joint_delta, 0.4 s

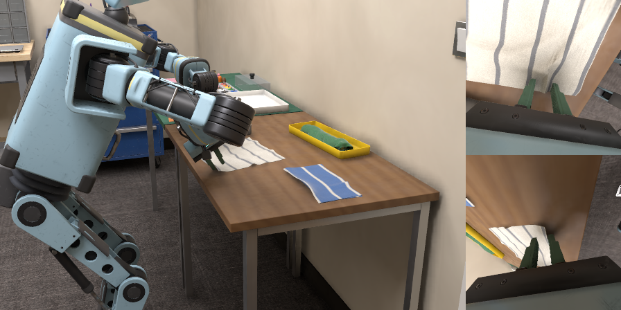R joints 104 47 -110 142 -154 65 14, 375 -103 807, 45 36 -82, -88 0 -48, 21. L joints 103 41 -94 119 -107 74 0, 420 121 796, 3 -16 -99, -98 -19 0, 31. Torso joints 387. Base. Camera -32 -1584 1381, 28 90 -34, 95 -30 -1

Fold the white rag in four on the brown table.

R533505520521579521494500 L499499499507497503507503 B500500500
